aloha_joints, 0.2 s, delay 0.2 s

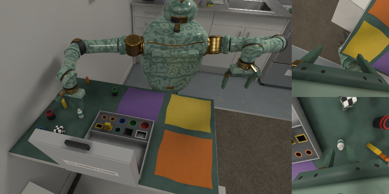R joints 88 92 -71 100 -126 113 -14, 419 -541 85, -1 0 -100, -26 -97 0, 37. L joints 136 64 -97 125 155 -123 105, 410 275 208, 0 0 -100, 0 -100 0, 110. Torso joints 202. Base. Camera 1104 -216 798, -73 4 -69, 4 100 1
[2.368, 1.123, -1.696, 2.182, 2.713, -2.151, 1.824, 1.00, 1.539, 1.600, -1.244, 1.748, -2.205, 1.975, -0.240, 0.34, 0.202, 0.000, 0.000, 0.000]

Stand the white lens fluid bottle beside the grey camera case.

[2.368, 1.124, -1.696, 2.182, 2.713, -2.151, 1.824, 1.00, 1.474, 1.600, -1.299, 1.745, -2.141, 1.807, -0.159, 0.34, 0.202, 0.000, 0.000, 0.000]
